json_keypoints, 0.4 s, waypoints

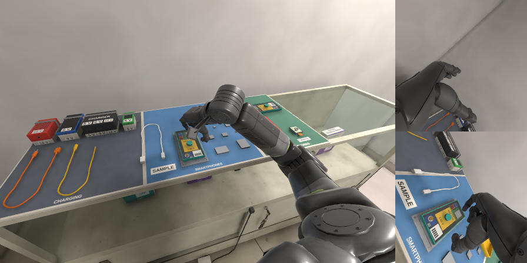R 445 -268 102, 18 -17 -97, 95 28 13, 37, tips 15 11 115, 15 83 116, 6 43 71, -10 41 62, -22 40 55. L 411 406 376, 80 -60 0, -60 -80 -4, 96, tips 15 12 123, 21 -106 124, 4 -106 125, -13 -107 122, -28 -104 102. Base. Head -32 39. Camera 65 -44 469, 66 -41 -63, -52 -85 0
{"right": {"points": [423.2, -247.0, 218.4, 418.0, -275.6, 98.5, 472.7, -259.6, 106.0], "thumb": [14.8, 10.5, 115.4], "index": [15.5, 83.3, 116.3], "middle": [6.2, 42.6, 70.7], "ring": [-9.7, 40.7, 61.9], "little": [-21.5, 40.0, 55.3]}, "left": {"points": [314.9, 477.4, 376.7, 376.8, 359.4, 373.6, 445.8, 452.5, 378.7], "thumb": [15.0, 12.0, 123.1], "index": [21.1, -105.7, 124.2], "middle": [4.0, -106.2, 125.3], "ring": [-12.6, -106.9, 121.5], "little": [-28.2, -104.4, 102.2]}, "base": [0.0, 0.0, 0.000], "head": [-0.551, 0.675]}

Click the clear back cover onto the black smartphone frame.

{"right": {"points": [384.3, -261.0, 253.5, 391.4, -277.8, 130.8, 446.5, -252.2, 146.5], "thumb": [14.7, 7.8, 118.6], "index": [15.5, 86.6, 119.9], "middle": [6.2, 43.0, 72.9], "ring": [-9.7, 40.5, 65.8], "little": [-21.4, 39.8, 58.5]}, "left": {"points": [314.5, 477.1, 376.8, 376.6, 359.2, 373.5, 445.5, 452.4, 379.0]}, "base": [0.0, 0.0, 0.001], "head": [-0.550, 0.675]}
